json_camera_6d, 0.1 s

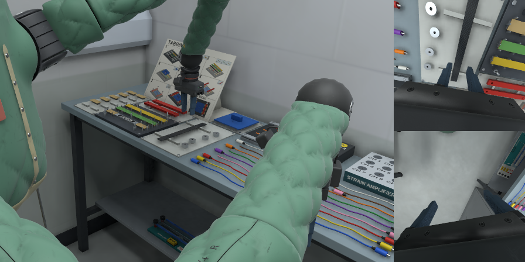R 186 152 758, -6 92 39, 19 -38 91, 110. L -33 -80 1665, -5 92 39, -72 -30 62, 34. Base. Camera 1500, 5 -92 -39
{"right": {"position": [0.186, 0.152, 0.758], "rotation": [-0.980, -0.124, 0.153, 0.189, -0.376, 0.907], "gripper": 0.110}, "left": {"position": [-0.033, -0.080, 1.665], "rotation": [-0.691, 0.253, -0.677, -0.721, -0.304, 0.623], "gripper": 0.034}, "base": [0.000, 0.000, 0.000]}

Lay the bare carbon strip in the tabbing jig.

{"right": {"position": [0.186, 0.153, 0.758], "rotation": [-0.980, -0.124, 0.153, 0.189, -0.377, 0.907], "gripper": 0.110}, "left": {"position": [-0.034, -0.073, 1.668], "rotation": [-0.690, 0.253, -0.678, -0.722, -0.303, 0.622], "gripper": 0.034}, "base": [0.000, 0.000, 0.000]}
